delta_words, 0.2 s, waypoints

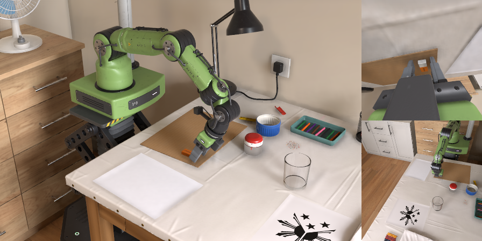R 50 937 1424, -37 88 29, -62 0 -79, 42. Camera 1708, 0 49 87, 100 1 0

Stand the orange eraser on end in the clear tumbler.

R near 1 tipaway 0 close 40
